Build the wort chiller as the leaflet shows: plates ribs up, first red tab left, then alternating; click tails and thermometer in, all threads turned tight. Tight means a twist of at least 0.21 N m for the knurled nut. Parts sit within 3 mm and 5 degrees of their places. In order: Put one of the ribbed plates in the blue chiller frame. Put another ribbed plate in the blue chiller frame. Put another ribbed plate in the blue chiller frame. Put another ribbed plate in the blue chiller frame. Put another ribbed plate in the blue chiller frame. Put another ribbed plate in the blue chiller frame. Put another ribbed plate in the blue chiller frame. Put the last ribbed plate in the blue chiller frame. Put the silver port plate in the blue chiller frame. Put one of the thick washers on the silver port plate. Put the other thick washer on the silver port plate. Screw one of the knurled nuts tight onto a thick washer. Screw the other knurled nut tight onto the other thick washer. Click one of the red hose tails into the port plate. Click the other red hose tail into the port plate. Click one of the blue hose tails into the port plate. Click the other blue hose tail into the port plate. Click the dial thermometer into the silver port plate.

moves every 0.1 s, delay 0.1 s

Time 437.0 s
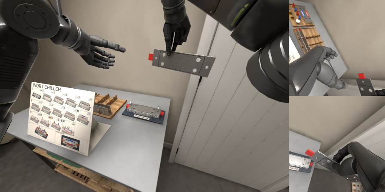C531 R523512357500600500555500583000t515541623i523553625m507553624r490543556l478542551e550503280 L471512349579535550561461431084t515503624i521404625m504404625r487403622l472402606e400543287 E501518

R495509501506507511500 L507511502
R492518503510511519500 L512521505500499500500
R489524504513515525500 L516528507501498500500
R486530505516518530500 L518534509
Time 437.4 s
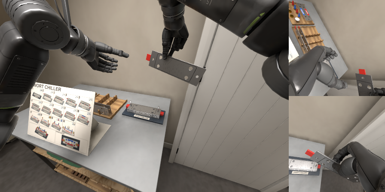C531 R520517359483598511564503577000t515541623i523553625m507553624r490543556l478542551e558504281 L474518351579535550561461431084t515503624i521404625m504404625r487403622l472402606e401546288 E501518

R482533505517520534500t502537478m497479486 L520539510501498500500
R481534505517520535500 L520540510e506521504
R480534505517520534500 L520540510500498500500
R481533505517519532500 L518536509501498500500
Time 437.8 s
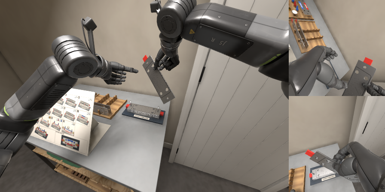C531 R511530362449576541578519560000t515541623i523552625m507553624r490543556l478542551e576513284 L482534355578535553563462432084t515503624i521404625m504404625r487403622l472402606e403555290 E501518

R481532505515518530500 L516534508
R485524504512514524500 L511525506
R489516502508510517500 L508517503500499500500
R495506500504505509500 L504507500
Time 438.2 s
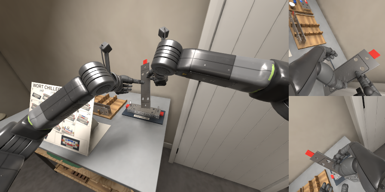C531 R504541366439544566579538548000t515541623i523552625m507553624r490543556l478542551e581522287 L487547359577534554564462433084t515503624i521404625m504404625r487403622l472402606e406562291 E501518

hold
R501498499500500501500
R501499499
hold
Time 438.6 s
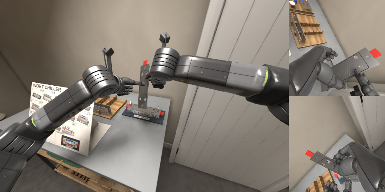C531 R503542366439539569578542546000t515541623i523552625m507553624r490543556l478542551e581524288 L488548359576534555565462434084t515503624i521404625m504404625r487403622l472402606e406564291 E501518

hold
hold
R502498499 L501498499
hold
L501499500
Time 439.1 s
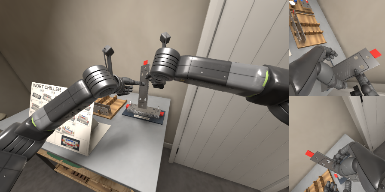C531 R503542366439539568578542546000t515541623i523552625m507553624r490543556l478542551e581525288 L488548359576534555564462434084t515503624i521404625m504404625r487403622l472402606e407564291 E501518

R500499498
L500499499
hold
L503500500
L509502504501499501500
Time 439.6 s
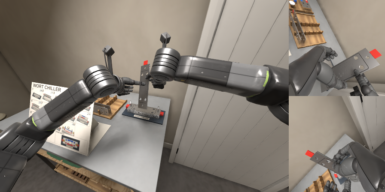C531 R503542366438539568578542546000t515541623i523552625m507553624r490543556l478542551e582525288 L488548359576534555565462434084t515503624i521404625m504404625r487403622l472402606e407564291 E501518

L515504508502498502500e513498507
L518505509502498502500
L516504509502498501500
R500497499501500500500 L513504507
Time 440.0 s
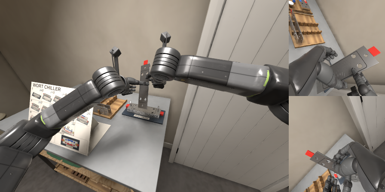C532 R503542366439539568578542546000t515541623i523552625m507553624r490543556l478542551e582524288 L493550362575535557566465434084t515503624i521404625m504404625r487403622l472402606e411563293 E501518

L508503505
hold
hold
hold
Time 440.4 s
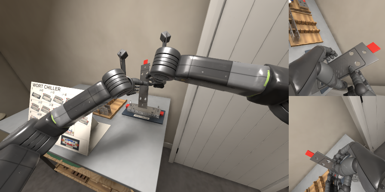C532 R503541366439539569578541547000t515541623i523552625m507553624r490543556l478542551e581524288 L497551365574534558567465435084t515503624i521404625m504404625r487403622l472402606e415563295 E501518

Lt500495500i500506500m500506500r500505500
Lt500489500i500511500m500511500r500510500l500505502
Lt500489500i500512500m500511500r500511500l500506503
Lt500497500i500501500m500501500r500506500l501509503
Lt500493500i500502500m500499500
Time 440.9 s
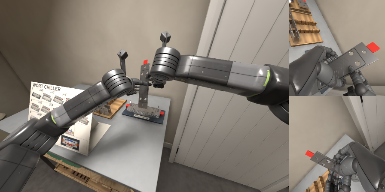C532 R503542366439539569578541547000t515541623i523552625m507553624r490543556l478542551e581524288 L496551365574534558567465435067t515495625i521412625m504412625r487412622l472406607e415563295 E501518

Lt500485500i500506501m500501500
Lt501482500i500508501m500504500
Rt503537478m498478485 Lt501481499i500511500m500507500l500501500
Lm500507499l500504500
hold
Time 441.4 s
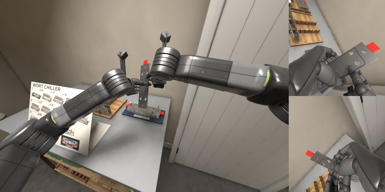C532 R503542366439539569578541547000t515541623i523552625m506553624r490543556l478542551e581524288 L497551365574534558567465435065t515493625i521413626m504412625r487412622l473413609e415563295 E501518

hold
Rt501520491i498489495m500488493
Rt501500500i500499500m500499500
Rt500499500i500501500m499501500
Rt499499500i500502500m498502500
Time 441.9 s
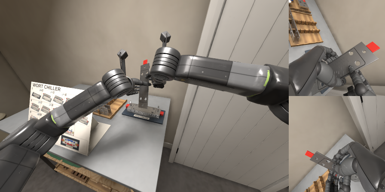C532 R503542366439539569578541547000t515539623i523553625m508554624r490543556l478542551e581524288 L496551365574534558567465435065t515493625i521413626m504413625r487412622l473416609e414563295 E501518

Rt500499499i500502499m499502499
Rt500498500i500503500m500502500
Rt500495500i500506500m500506500r500499502l500500502
Rt500496501r500498506l500499503
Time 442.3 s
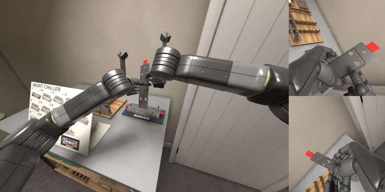C532 R503541366439539569578541547004t515537623i523556625m506557624r490543556l478542551e581524288 L497551365574534558567465435065t515493625i521413626m504413625r487412622l473416609e415563295 E501518

Rt500497501m500503501l501498506
hold
R502498496i501501500r500500502l500500503
R506496492r500500502l500500502
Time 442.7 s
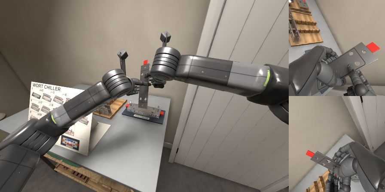C532 R503541366439539569578541547013t515533624i523561625m506561625r490541562l479540557e581524288 L497551365574534558567465435065t515493625i521413626m504413625r487412622l473416609e415563295 E501518

R511492487r500500502l500500502
R514490483r500500502
R514492482498503502500r500500502 L501499500500502502500
R512499483495508505500l501499501 L500502502500505505500
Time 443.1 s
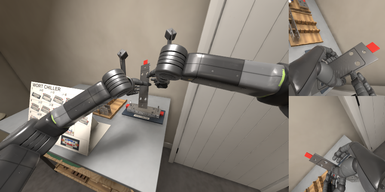C532 R507539362439539569578541547014t515532624i524562625m506561626r490540564l478540559e586523286 L497551365574534558567465435065t515493625i521413626m504413625r487412622l473416609e415563295 E501518

R514506481490515510500 L500505505501510510500
R518511474485523515500 L499509508501515515500
R523513467480529519500 L500511511501519520500
R526515462478533522500e505500497 L501513512501522523500e498487500
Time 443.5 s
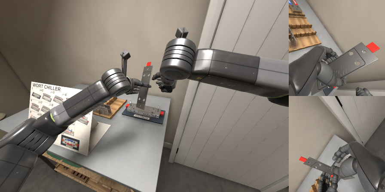C532 R513541354447540575579556525014t515532624i524562625m506561626r490540566l479539560e588523284 L497554367576544548562474426065t515493625i521413626m504413625r487412622l473416609e413562294 E501518

R527516462477534523500e509502496 L502513512502523524500e502485501
R528516462476535523500e514501493 L502514513502523524500
R529516462476535523500e518500489 L503514513502524524500
R529515463476535523500e524503486 L504514513501524525500
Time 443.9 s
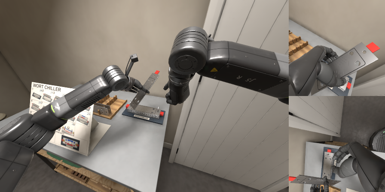C531 R525549340469552580557577471014t515532624i524562625m506561626r490540566l479539560e592524283 L497562372569567526542493409065t515493625i521413626m504413625r487412622l473416609e413558295 E501518

R529516463476535523500e528513487 L504516512501523525500
R529514464476534523500e532517484 L505512512502523525500
R530516463476534524500 L504516511502524525500
R530516464476535524500 L504515511502524525500
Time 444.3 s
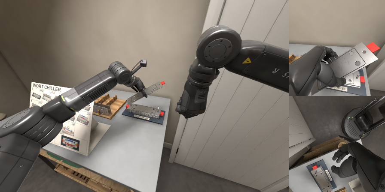C532 R537556325487570570508572431014t515533624i524562625m506561626r490540566l479539560e603526277 L498569376548587507511503401065t515493625i521413626m504413625r487412622l473416609e421552297 E501518

R530516465476535523500 L504516511502523523500
R530516464476535523500 L504519510502521522500
R530516465477534523500 L502523508502517518500
R529515466478533522500 L501525504501511512500
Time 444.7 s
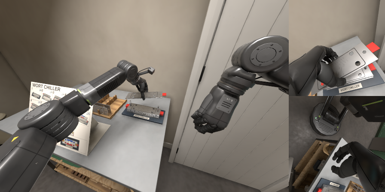C532 R549563310491586550452540422014t515533624i524562625m506561626r490540566l479539560e619537264 L499577381518598498477502403065t515493625i521413626m504413625r487412622l473416609e434549299 E501518

R524513472481527519500 L499524501501505506500t499482499m501505500
R517509479486520514500 L499520499
R509505487492512508500 L498512499
R503502494496506503500
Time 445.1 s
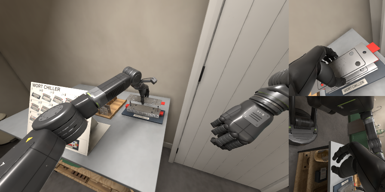C532 R559569298482593531419504441014t515533624i524562625m506561626r490540566l479539560e630547245 L499586382506600498467500406065t515493625i521413626m504412625r487412622l473416609e438553300 E501518

R500500498
R499499500500500500500 L500498499
hold
L500499499
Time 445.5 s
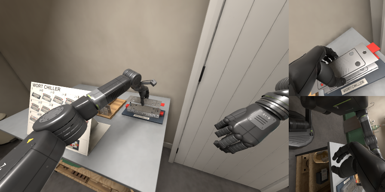C532 R560569297481594529416500445014t515533624i524562625m506561626r490540566l479539560e632548242 L499588383507600498467500405065t514493625i521413626m505412625r487412622l473416609e438554300 E501518

L499503499
L499507499t501482498m500506499
L499508499
L499506499
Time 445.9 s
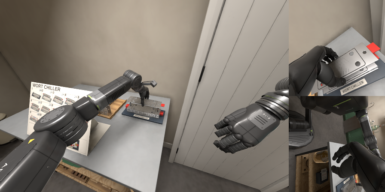C532 R560569297481594529416500445014t515533624i524562625m506561626r490540566l479539560e631548242 L499590383507600498468500405065t515493625i521413626m505412625r487412622l473416609e438555300 E501518

L499505498
L499504498
hold
hold
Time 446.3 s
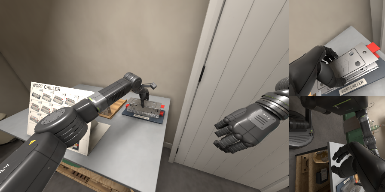C532 R560569297481594529416500445014t515533624i524562625m506561626r490540566l479539560e632548242 L499592383507600498468500405065t515493624i521413626m504413625r487412622l473416609e437556300 E501518

hold
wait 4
L499497499t502481499i499510499m499505500r501503500
hold
hold
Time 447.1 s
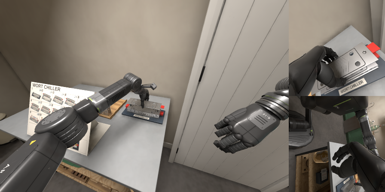C532 R560569297481594529416500445014t515533624i524562625m506561626r490540566l479539560e632548242 L499593383507600498468500405065t515493624i521413626m504413625r488413622l473416609e437556300 E501518

hold
L499505498
L499511498e500503500
L499517499
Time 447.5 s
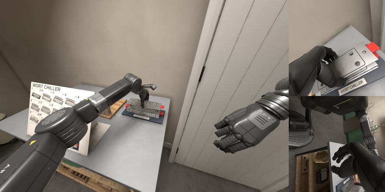C532 R560569297481594529416500445014t515533624i524562625m506561626r490540566l479539560e632548242 L499594382507600498467500405065t515493624i520413625m503413625r488413622l473416609e437557300 E501518

L499517499
L499518499
L499515499
L499508499
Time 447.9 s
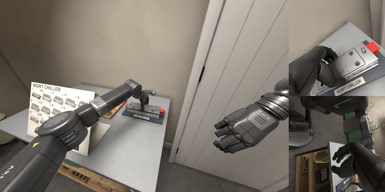C532 R560570297481594529416500445014t515533624i524562625m506561626r490540566l479539560e632548242 L499602383507600498467500406065t515493624i520413625m503413626r488413622l473416609e437560300 E501518

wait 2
L499499499t501486499i500507500m501504499r500502500
Lt500495500i500502500m500501500r500501500
Lt500501500i500499500m500499500r500499500
Lt500501500i500499500m500499500r500498500l500498500
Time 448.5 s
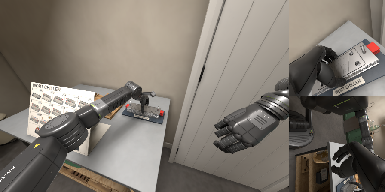C531 R560570297481594529416500445014t515533624i524562625m506561626r490540566l479539560e632548242 L499604383507600498467500405066t515494624i520413625m504412625r488413622l473416609e436561300 E501518

Lt500501500i500498500m500498500r500498500l500497500
Lt500502500i500498500m500497500r500497500
Lt500506500i500495500m500494500r500494500l501496500
Lt500508500i500493500m500493500r500493500l500491498
Lt500506500
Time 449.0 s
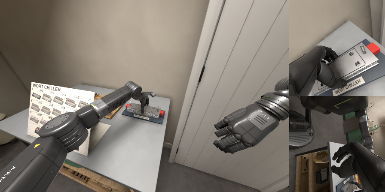C531 R560570297481594529416500445014t515533624i524562625m506561626r490540566l479539560e631548243 L499604383507600498467500405077t515499624i521408625m504407625r488407622l473411609e436561300 E501518

Lt500502500l499494498
hold
hold
L499496499
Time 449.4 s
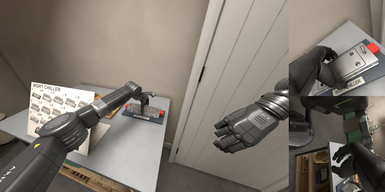C531 R560570297481594529416500445014t515533624i524562625m506561626r490540566l479539560e631548243 L499604383507600498468500405084t515503624i521404625m504403625r488404622l472403606e436561300 E501518

L499487499
L499474499
L499458498
L499447498
